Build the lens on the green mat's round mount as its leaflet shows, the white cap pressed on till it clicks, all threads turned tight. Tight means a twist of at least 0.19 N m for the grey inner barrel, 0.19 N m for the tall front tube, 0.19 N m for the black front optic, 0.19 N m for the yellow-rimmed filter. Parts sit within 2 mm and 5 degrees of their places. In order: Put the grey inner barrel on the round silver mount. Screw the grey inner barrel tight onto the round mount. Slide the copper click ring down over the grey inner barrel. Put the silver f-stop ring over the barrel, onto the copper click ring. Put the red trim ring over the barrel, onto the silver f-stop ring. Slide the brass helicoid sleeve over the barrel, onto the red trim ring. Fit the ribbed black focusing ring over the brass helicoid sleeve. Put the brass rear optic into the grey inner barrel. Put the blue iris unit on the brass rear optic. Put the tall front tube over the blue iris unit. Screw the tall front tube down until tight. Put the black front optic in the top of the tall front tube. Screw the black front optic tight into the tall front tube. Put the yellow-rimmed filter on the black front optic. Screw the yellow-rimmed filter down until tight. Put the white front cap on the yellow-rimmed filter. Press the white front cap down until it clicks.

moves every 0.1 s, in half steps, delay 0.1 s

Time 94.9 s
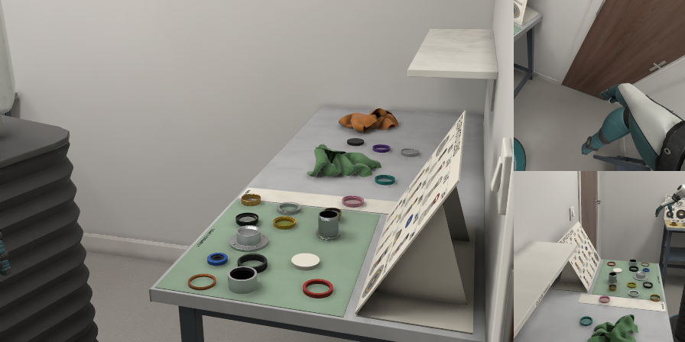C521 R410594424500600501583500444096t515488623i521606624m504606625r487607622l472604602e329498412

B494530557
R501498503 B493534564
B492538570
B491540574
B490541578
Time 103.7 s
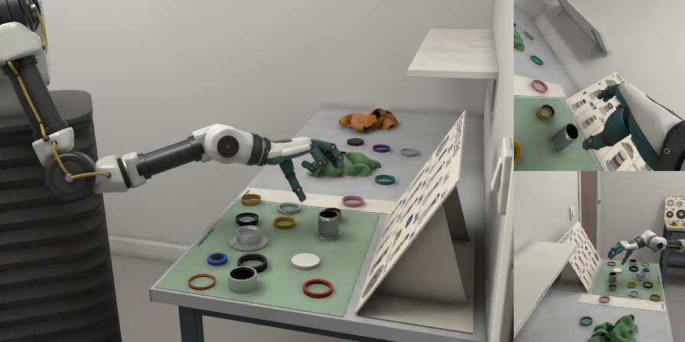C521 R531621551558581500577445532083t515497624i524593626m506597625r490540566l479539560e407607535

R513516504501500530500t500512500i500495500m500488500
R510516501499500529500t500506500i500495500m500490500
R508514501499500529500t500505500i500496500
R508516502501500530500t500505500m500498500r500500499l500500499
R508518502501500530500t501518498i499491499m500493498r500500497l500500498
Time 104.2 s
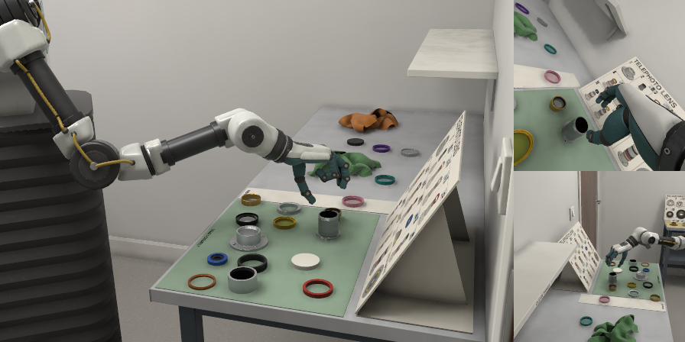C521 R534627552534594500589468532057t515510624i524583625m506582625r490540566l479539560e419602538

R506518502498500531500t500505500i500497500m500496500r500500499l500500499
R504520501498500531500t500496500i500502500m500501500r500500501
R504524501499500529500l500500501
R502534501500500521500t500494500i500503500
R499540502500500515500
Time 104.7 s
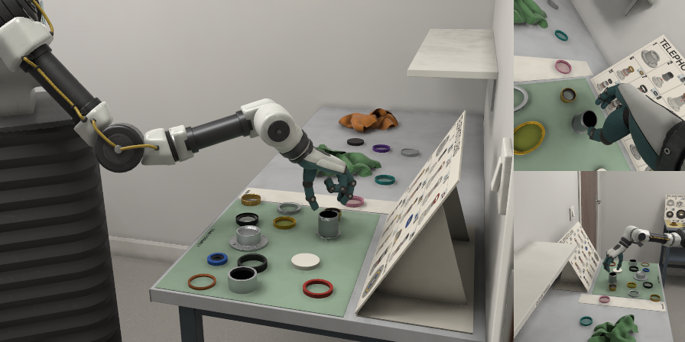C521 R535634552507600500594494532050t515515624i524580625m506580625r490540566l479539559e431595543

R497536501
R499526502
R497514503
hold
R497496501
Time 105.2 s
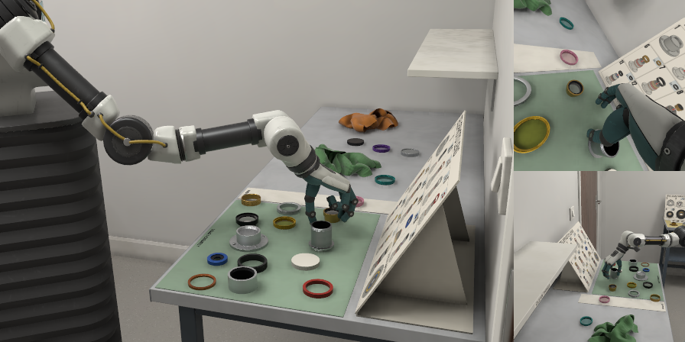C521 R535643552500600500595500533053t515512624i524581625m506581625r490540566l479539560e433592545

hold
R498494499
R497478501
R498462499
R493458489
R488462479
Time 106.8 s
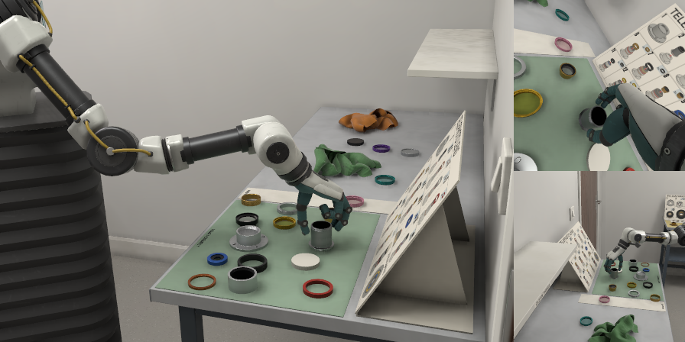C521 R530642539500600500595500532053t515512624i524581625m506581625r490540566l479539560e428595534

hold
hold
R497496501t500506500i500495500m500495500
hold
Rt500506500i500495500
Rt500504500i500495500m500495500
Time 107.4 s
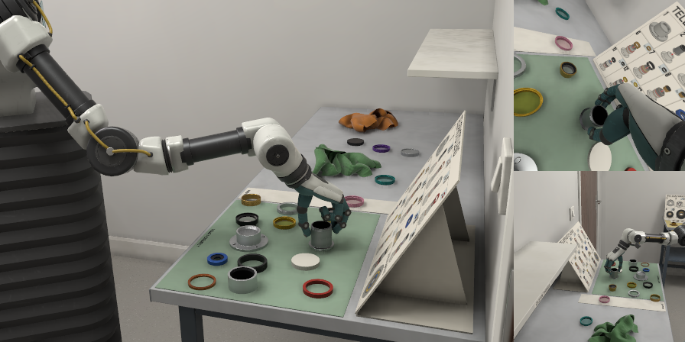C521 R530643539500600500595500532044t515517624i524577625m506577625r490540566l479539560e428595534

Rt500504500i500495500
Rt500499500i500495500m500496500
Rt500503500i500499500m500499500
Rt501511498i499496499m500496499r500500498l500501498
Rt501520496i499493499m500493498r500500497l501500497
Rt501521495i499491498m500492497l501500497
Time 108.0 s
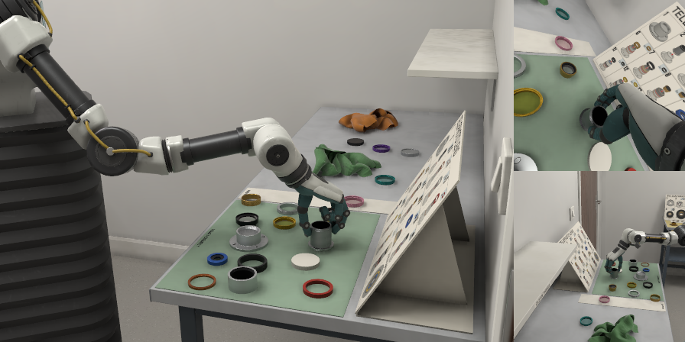C521 R530643539500600500595500532039t515519624i524573625m506573625r490540566l479539559e428595534

R497488501t501520496i499489498m500490497r500500497l501500497
R497474501500498500500m500489497r500500497
R484460503500486500500l500500498
R464452507500468500500t502520495r500500497l500500498
R444456509500454500500
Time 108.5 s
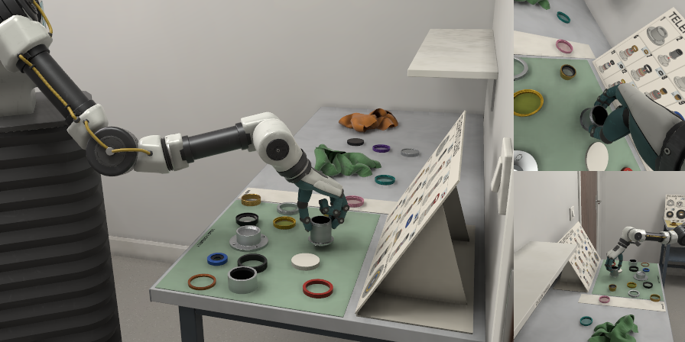C521 R530639539500600500593500536037t515520624i524572625m506573625r491540561l479539555e428595532

R436466511500444500500t502521495m500490497r500500497l500501498
R433478512500438500500
R438482511501436503500
R438486511501436503500r499501499l500501499
R437490513502436501500
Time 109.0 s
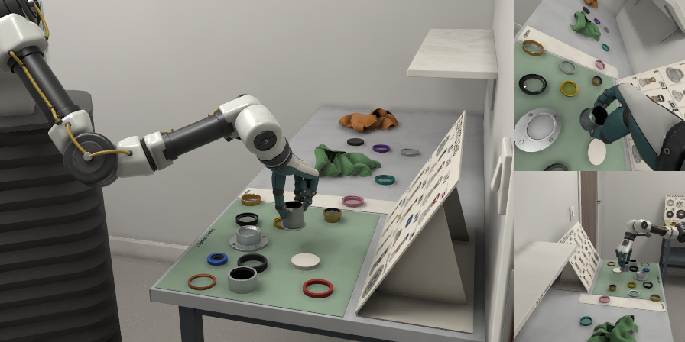C521 R514632542500600499565500576037t515520624i524572625m506573625r491540558l479540552e422594520

R432494514502436501500
R431494513500440500500r500501499l500501499
R433498512499448502500
R440502510499460502500
R457506509502474501500r500502499
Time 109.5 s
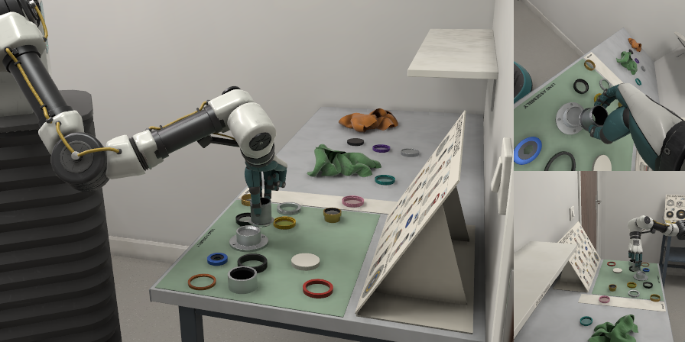C521 R497631545501600499516500599037t515520624i524572625m506573625r490541557l478542551e418593513

R477508505502486501500
R491506501
hold
hold
hold
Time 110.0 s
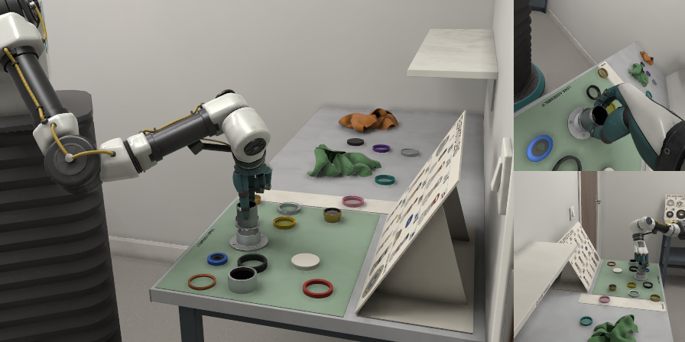C521 R492633545500600500504500600037t515520624i524572625m506573625r490543556l478542551e416594512

R499500502499500504500
R499504502498500506500
R501504503
R499504502
R497502501
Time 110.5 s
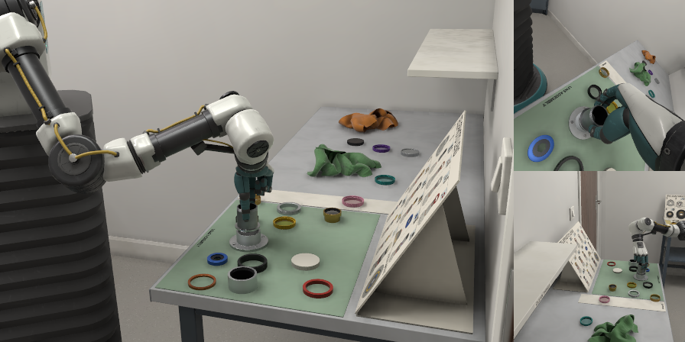C521 R492634545497600500504500600037t515520624i524572625m506573625r490543556l478542551e417594514

R497504501
R497504501
R499502502
hold
R497498501
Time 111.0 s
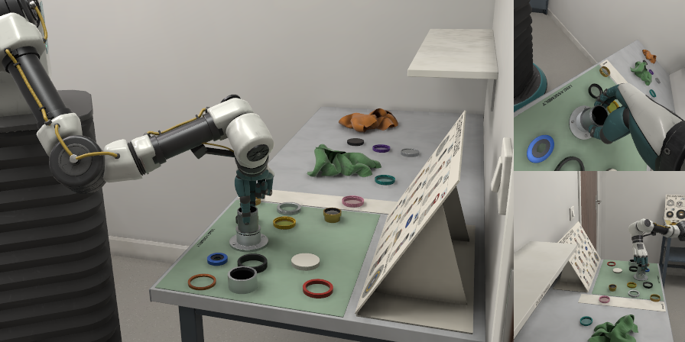C521 R492636546497600500504500600037t515520624i524572625m506573625r490543556l478542551e417595515

hold
hold
R497498501498518499500
R497498501498542499500
R497498501500568500500
R497498501500586500500
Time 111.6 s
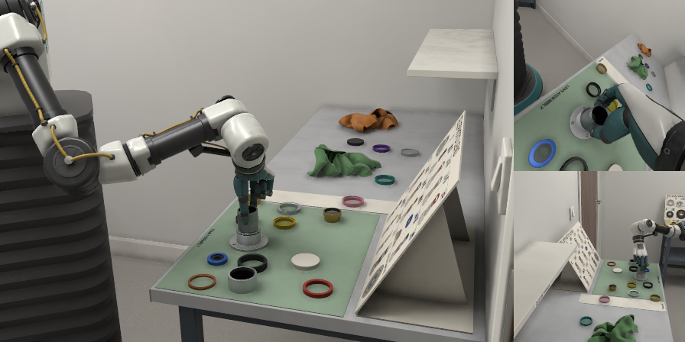C521 R492636546498600499517501598037t515520624i524572625m506573625r490543556l478542551e414595512

R497498501500596500500
R499500502498602499500t504520495
R499498502498606499500
R499498502498606499500
R499498502500606500500
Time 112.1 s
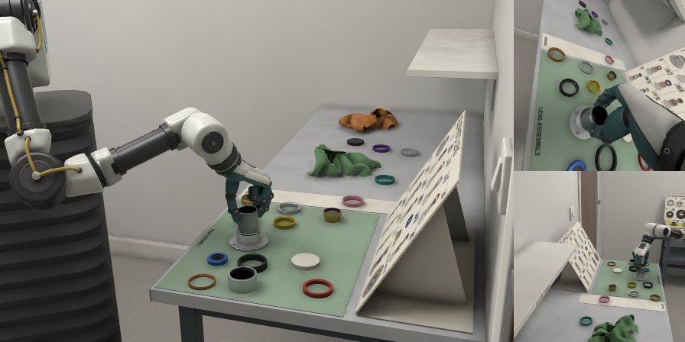C521 R492636546498600502586501551037t516520624i524572625m506573625r490543556l478542551e397602514

R497498501498608499500
R499498502498610499500
R499498502497614501500
R499498502497620501500
R499498502497622501500t501521495
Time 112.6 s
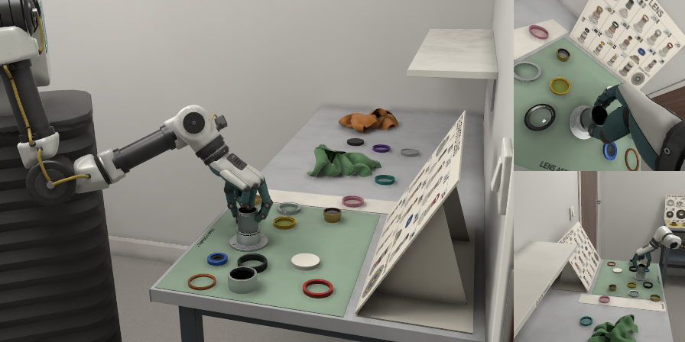C521 R492636545500600503590501457037t517520624i524572626m506572625r490543556l478542551e394612545

R499498502499618502500
R499498502499604502500
R499496502497580501500
R497496501497546501500
hold
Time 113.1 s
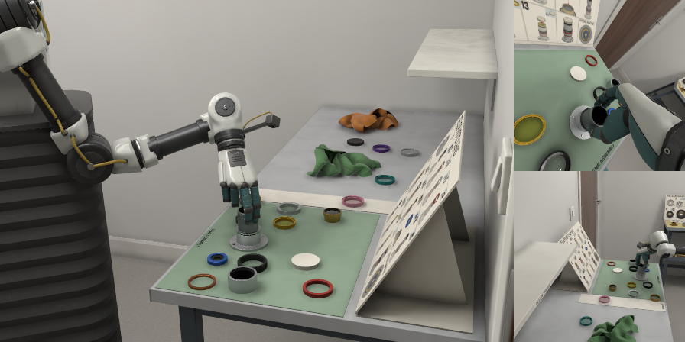C521 R492636545502600501518501402037t515520624i524572625m506572625r490543556l478542551e409607561

hold
Rt502520496i499491498m499491498
Rt501509498i499495499m500496499
R497498501500498500500t500499500i500501500m501500500
R497496501500494500500t500498500i500502500m500502500
R497496503499486502500t500496500i500504500m500504500
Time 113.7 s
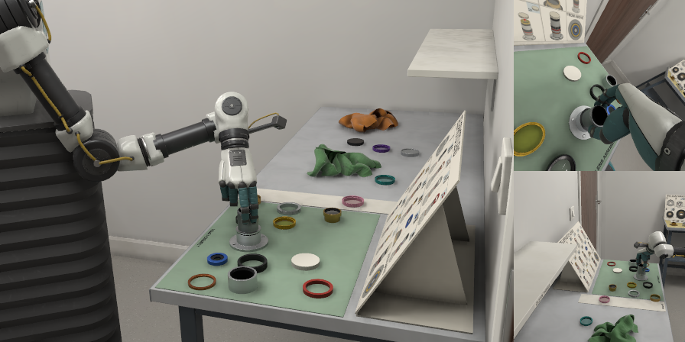C521 R492636545502600501511500401039t515519624i524572625m506573625r490543556l478542551e411606562

R499496504499464502500t500495500i500507500m500507500r500499502l500499502
R499496502499438502500t499496500m500505500r500499504l500499503
R496496501499414502500i500503500r500497505l501498506
R496496501498402499500r500499506l500499504
R498496499499394497500t500501500l500500503
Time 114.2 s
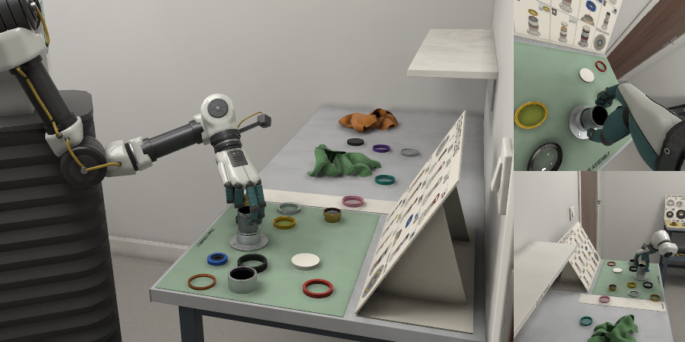C521 R492636546499600501551501414051t515513624i524580626m506580625r490541560l478540554e403609558

R498496499500392500500t500501500r500501503l500500502
R499496502500392500500r500500502
R499496502500392500500r500500502
R499498502502394501500l500500501
R499496502502396501500r500499501
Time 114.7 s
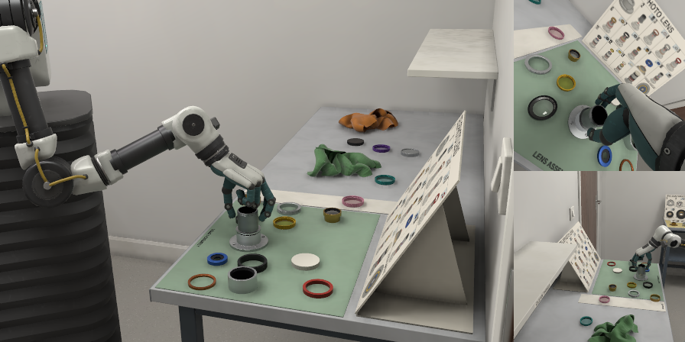C521 R492636545500600499600500493050t515514624i524579626m506580625r490541565l478540558e393611534

R499496502502398501500
R497498501502398501500l501499501
R499498502502396501500
R500496500502394501500
R502494501502394501500
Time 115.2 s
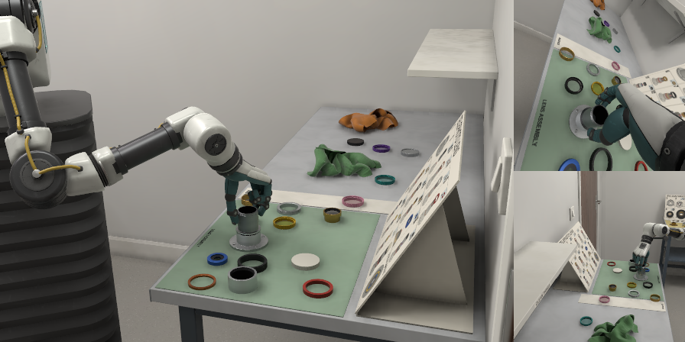C521 R492636546500600499564501577050t515514624i524579626m506580625r490540566l479539559e401599509

R502494501501392503500
R499496502501404503500
R499496504501420503500
R497496501499452502500
R497494501500480500500
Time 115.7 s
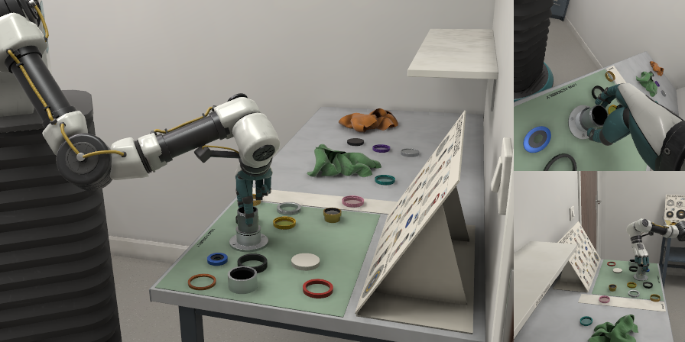C521 R492636546500600500482500598050t515514624i524579626m506580625r490540566l479539559e421594518

hold
hold
Rt500504500i500496500m500496500
Rt500505500i500495500m500495500
Rt500505500i500495500m500495500
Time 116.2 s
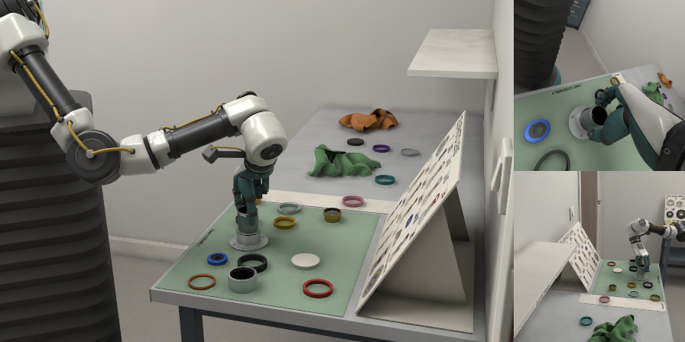C521 R492636545500600500474500596049t515515624i524579626m506579625r490540566l479539559e423594520

Rt500504500i500494500m500495500
Rt500499500i500494500m500495500
Ri500499500m500498500
Rt500506499i499498499
Rt501513498i499496499m500497499r500500498l500500498
Rt501516497i499493498m500494497r500500497
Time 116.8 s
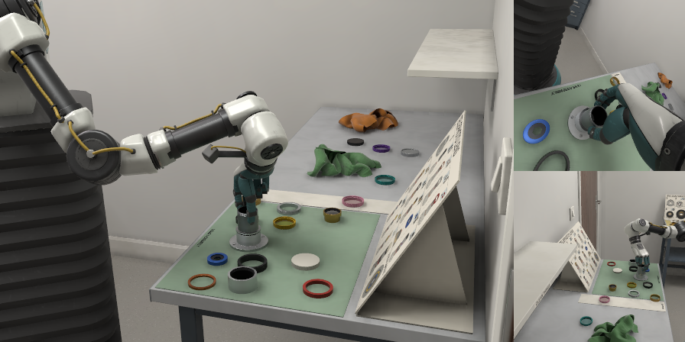C521 R492636546500600500474500596040t515518624i524573625m506573626r490540566l479539559e423594520

R498496499500520500500t501514498i499492499m500493498l501500497
R497496501500546500500t501514498i499491499m500492498r500500497
R497496501498574499500r500500497l501501497
R498498499498596499500i499491498r500500497
R498498499500606500500
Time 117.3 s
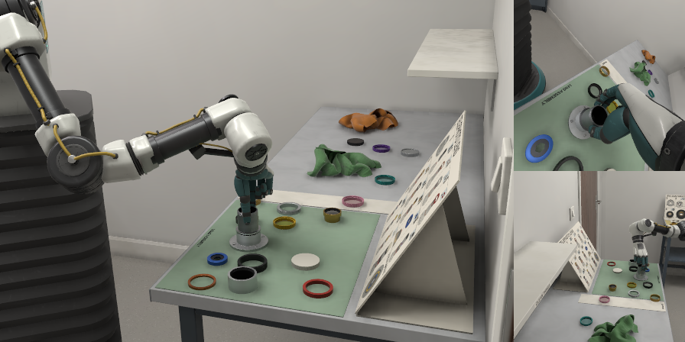C521 R492636546500600499512501599037t515520624i524572626m506573625r491540561l479540555e416595514

R497498501501608498500r500500497l500500498
R497498501501606498500
R497498501501606498500
R499498502498606499500r499501498l500501498
R499498502498608499500
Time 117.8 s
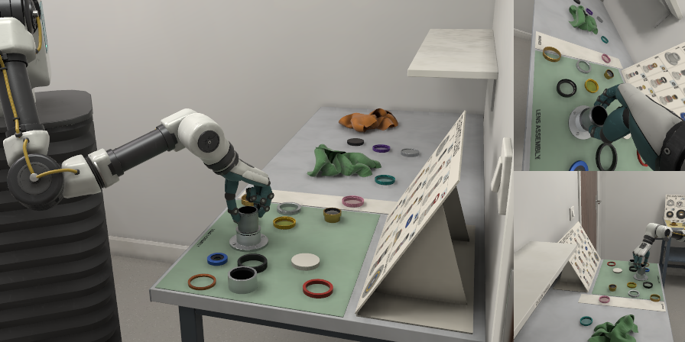C521 R492636546500600501588500547037t514520624i524572625m506573625r491540558l479540553e397602513

R497498501498610499500
R497498501497610501500r500502499l500501499
R497498501497610501500
R497498501497612501500
R497498501497614501500
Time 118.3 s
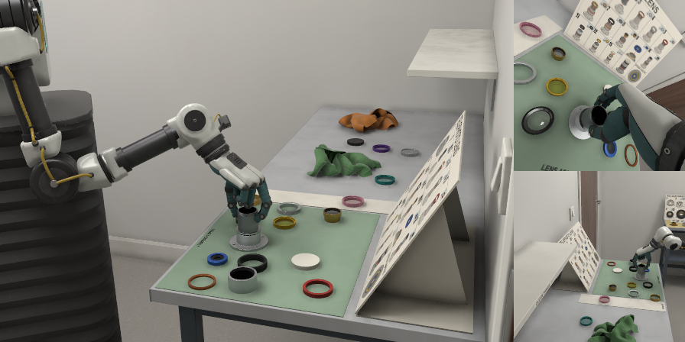C521 R492636545500600501587500452037t515520624i524572625m506572625r490542556l478542551e394612544

R497498501497612501500
R497498503497602501500
R497496503499586502500
R497496501500558500500
R497496501500526500500
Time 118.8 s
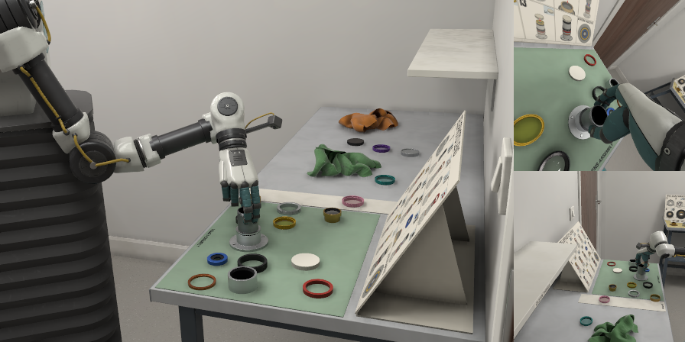C521 R492636545500600500517500401037t515520625i524572625m506572625r490542556l478542551e409607562

hold
hold
Rt502511498i499494499m500494498r500501500
Rt500504500i500498500m500498500
R499496504500494500500t500499500i500501500m500501500r500499500
R499496502500486500500t500497500i500503500m500503500r500499500
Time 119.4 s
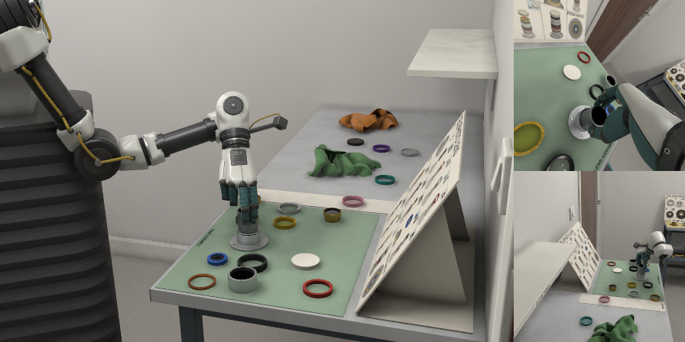C521 R492636545500600500511500401039t515519625i524572626m506573626r490543556l478542551e411606562

R497498501500464500500t500495500i500505500m500505500
R497498501500438500500t500494500i500507500m500507500r500500503l500499503
R497496501501416498500t500497500i499505500m500505500r500499503
R497496501501402498500i499502500m500502500r500499507l501498506
R498496499499394497500l500499503
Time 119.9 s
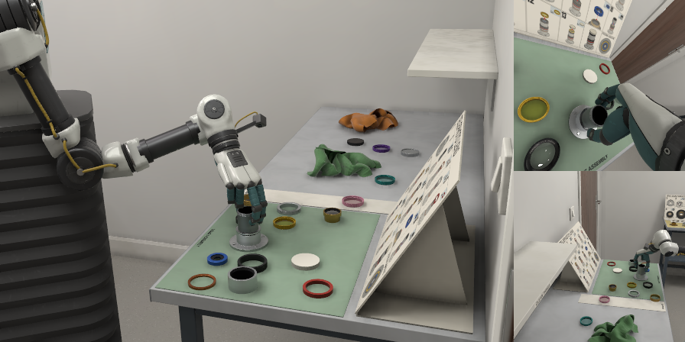C521 R492636546499600501559501419052t515513625i524580626m506580626r490541559l478541553e403609559

R498496499501392498500t500501500
R497496501500392500500r500500502l500500502
R499496502500392500500r500500502
R499498502500394500500
R499496502502396501500r500500502l500500502
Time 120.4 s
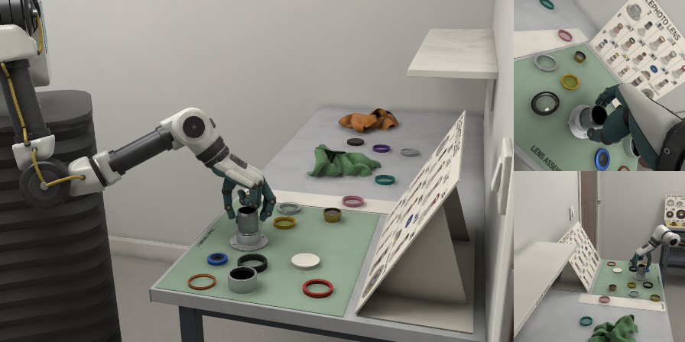C521 R492636545500600499600500503051t515514625i523580626m506580626r490540565l478539558e393611534

R499496502502398501500
R499496502502398501500
R499498502502396501500
R500496500502394501500
R500496500502394501500
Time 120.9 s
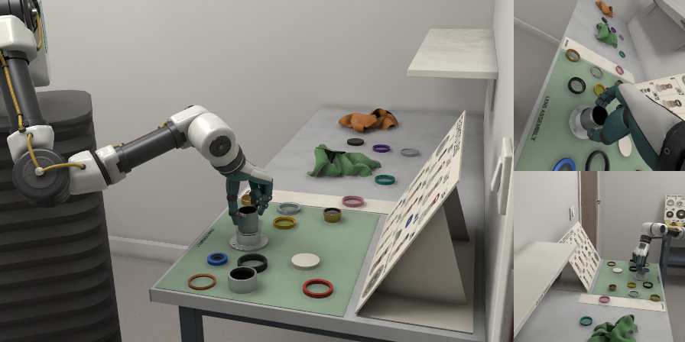C521 R492636546500600499557501582051t515514625i523580626m506580626r490540566l478539559e401599509

R500494500501392503500
R499494502501404503500
R499494502501422503500
R499496502500452500500
R497496501500480500500
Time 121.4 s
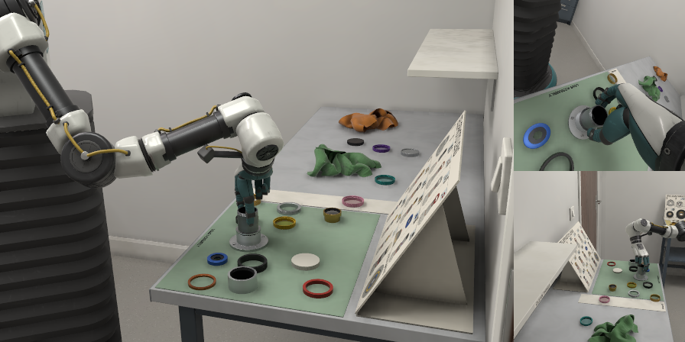C521 R492636546500600500477500597051t515514625i523580626m506580626r490540566l478539559e421594518

hold
hold
Rt500504500i500496500m500496500
Rt500505500i500495500m500494500
Rt500505500i500495500
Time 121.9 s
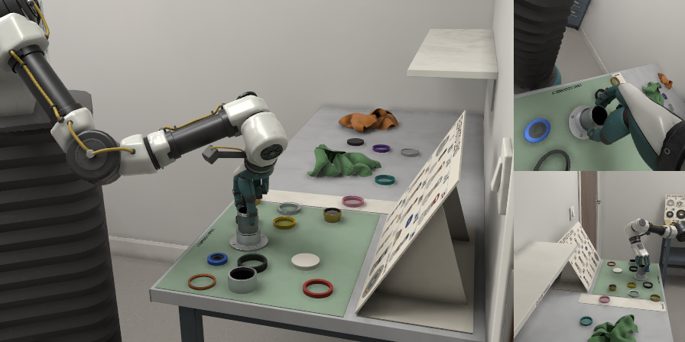C521 R492636545500600500473500596047t515516625i523578626m506578626r490540566l478539559e423594520

Rt500505500i500494500m500494500
Rt500500499i500494500m500494500
Rt500501500i500499500m500499500
Rt500507499i500498499m500498499r500500499l501500500
Rt501513498i500496499m500496498r500500497l501500498
R498496499500502500500t501517497i499493499m500493498
R497496501500520500500t501515497i499493499m500493498r500500497l501500497
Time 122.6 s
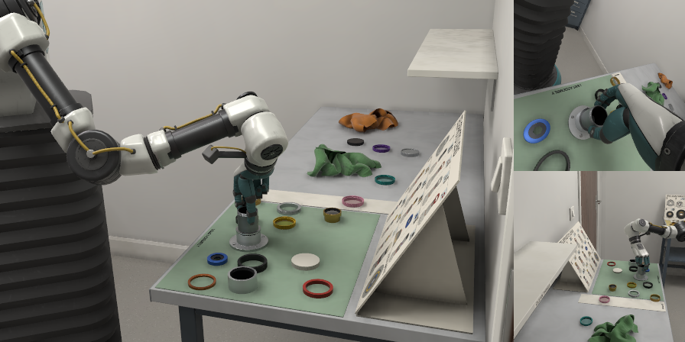C521 R492636546500600500473500596039t515519624i524573625m506573626r490540565l479539559e423594520

R497496501498546499500t501515497i499491498m500491497r500500497
R497496501498574499500l500500498
R498496499500596500500t502515497r500500497l500500498
R498496499501606498500
R497498501501608498500r499500497l500501498
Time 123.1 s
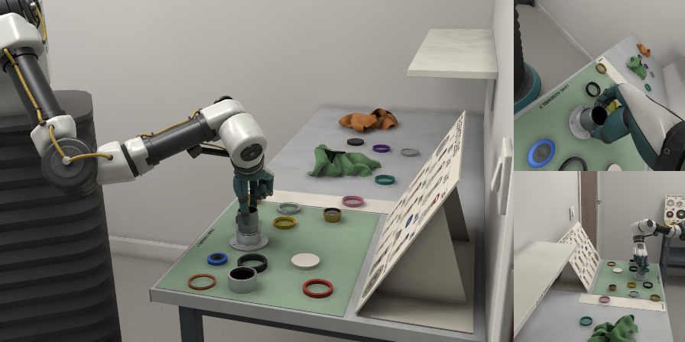C521 R492636545499600500522501598037t514520624i524572625m507573625r491540561l479540555e412595511

R497496501501606498500
R499496502498606499500r500501497l500501498
R499496502498608499500
R499496502498606499500
R499496502498608499500t503515497r499501499l500501499
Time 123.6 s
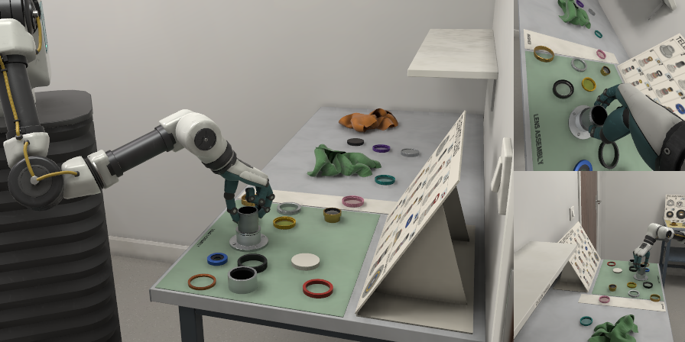C521 R492636545500600501593500537037t515520624i524572625m507573625r490541557l479541552e395605518

R497496501498610499500
R497498501497612501500
R499498502497612501500m499492498r500502499l500500499
R499496504497614501500
R499496504497614501500
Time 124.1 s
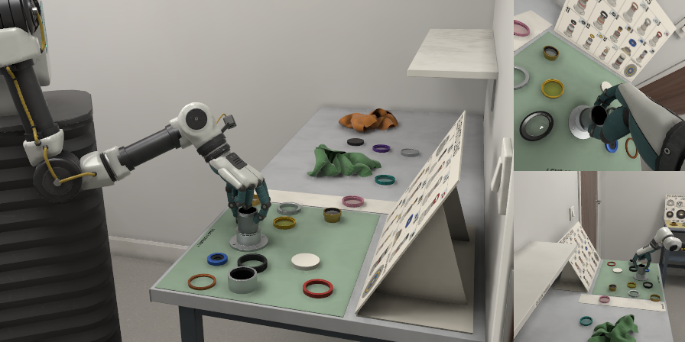C521 R492636545500600501582500443037t516520624i524572625m507572625r490542556l478542551e395612550

R499496502497604501500
R497496501497586501500
R497496501499560502500
R497496503499530502500
hold
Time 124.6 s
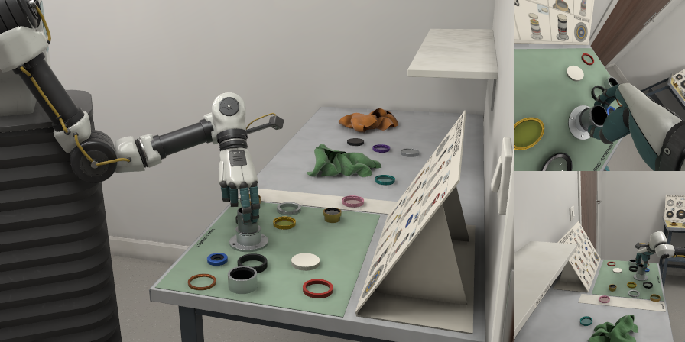C521 R492636545501600500514500401037t516519624i524572625m506572625r490543556l478542551e410606562

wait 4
R499496504
hold
Rt501516497
hold
hold
R497496503t500508499i499496499m500496499
R497496503500498500500t500499500i500499500m500499500
R497496503500494500500t500497500i500502500m500502500
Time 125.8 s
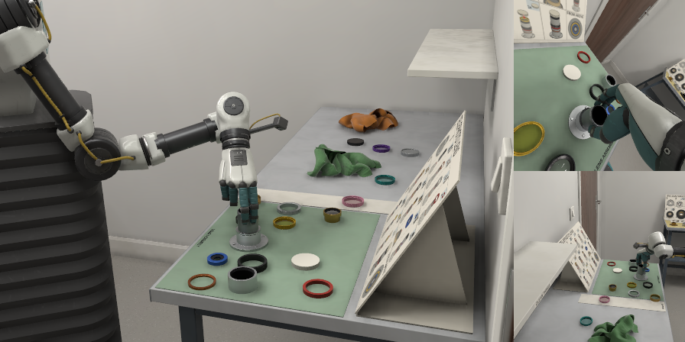C521 R492636546500600500510500401038t516520624i524573625m506573625r490543556l478542551e411606563

R497496501500486500500t500495500i500504500m500504500
R497496501500464500500t500494500i500506500m500506500r500499502l500499501
R497498501500438500500t500496500m500506500r500496504l501498505
R497498501500416500500m500503500r500499505l501499504
R498496499501400498500r500499503l501498504
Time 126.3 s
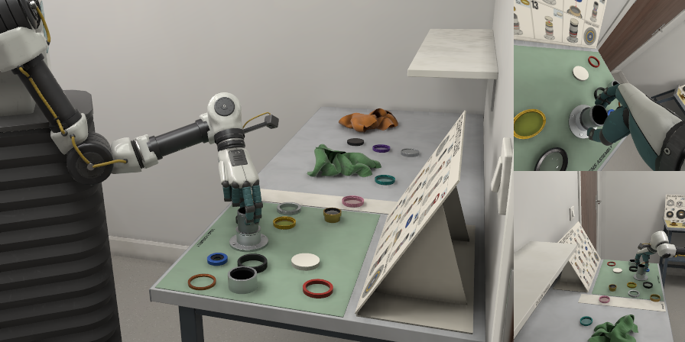C521 R492636546499600500536500407050t516514624i524579625m506579626r490542558l478540552e406608561

R498496499501394498500r500501504l500499504
R498496499500392500500l500499504
R499496502500392500500r500501503l500501503
R499496502501392498500r500500502l501500502
R499498502503394499500t499501500
